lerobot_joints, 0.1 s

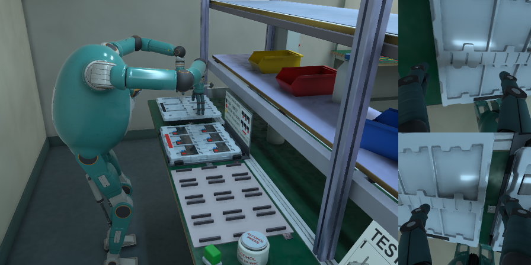R joints 91 28 -69 79 88 -82 154, 491 49 95, -1 18 -98, 8 -98 -18, 126, tips 0 -75 145, 12 74 147, -12 74 146. L joints 71 81 -61 104 -80 78 -52, 447 312 97, -1 -18 -98, 1 -98 18, 126, tips 0 76 146, 12 -74 147, -12 -74 147. Torso joints 474. Base. Camera 110 -1661 709, 21 89 -40, 98 -22 1
{"right_j1.pos": 91.5, "right_j2.pos": 27.6, "right_j3.pos": -68.8, "right_j4.pos": 78.6, "right_j5.pos": 88.2, "right_j6.pos": -81.9, "right_j7.pos": 153.9, "right_grip.pos": 100, "right_thumb_x.pos": 0.0, "right_thumb_y.pos": -74.7, "right_thumb_z.pos": 145.1, "right_index_x.pos": 11.5, "right_index_y.pos": 73.9, "right_index_z.pos": 146.5, "right_middle_x.pos": -11.5, "right_middle_y.pos": 74.0, "right_middle_z.pos": 146.4, "left_j1.pos": 70.6, "left_j2.pos": 81.0, "left_j3.pos": -61.2, "left_j4.pos": 103.8, "left_j5.pos": -80.4, "left_j6.pos": 78.1, "left_j7.pos": -51.7, "left_grip.pos": 100, "left_thumb_x.pos": 0.0, "left_thumb_y.pos": 75.5, "left_thumb_z.pos": 145.5, "left_index_x.pos": 11.5, "left_index_y.pos": -74.2, "left_index_z.pos": 146.7, "left_middle_x.pos": -11.5, "left_middle_y.pos": -74.0, "left_middle_z.pos": 146.8, "t1.pos": 474.0, "forward.pos": 0.0, "left.pos": 0.0, "turn_left.pos": 0.0}

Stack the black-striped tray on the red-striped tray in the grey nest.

{"right_j1.pos": 91.9, "right_j2.pos": 26.5, "right_j3.pos": -68.8, "right_j4.pos": 76.9, "right_j5.pos": 87.6, "right_j6.pos": -81.7, "right_j7.pos": 157.4, "right_grip.pos": 100, "right_thumb_x.pos": 0.0, "right_thumb_y.pos": -74.8, "right_thumb_z.pos": 145.1, "right_index_x.pos": 11.5, "right_index_y.pos": 73.7, "right_index_z.pos": 146.1, "right_middle_x.pos": -11.5, "right_middle_y.pos": 74.0, "right_middle_z.pos": 146.0, "left_j1.pos": 70.5, "left_j2.pos": 81.0, "left_j3.pos": -61.1, "left_j4.pos": 103.7, "left_j5.pos": -80.4, "left_j6.pos": 78.1, "left_j7.pos": -51.7, "left_grip.pos": 100, "left_thumb_x.pos": 0.0, "left_thumb_y.pos": 75.4, "left_thumb_z.pos": 145.6, "left_index_x.pos": 11.5, "left_index_y.pos": -74.1, "left_index_z.pos": 146.8, "left_middle_x.pos": -11.5, "left_middle_y.pos": -73.5, "left_middle_z.pos": 146.6, "t1.pos": 474.0, "forward.pos": -0.1, "left.pos": 0.0, "turn_left.pos": 0.0}
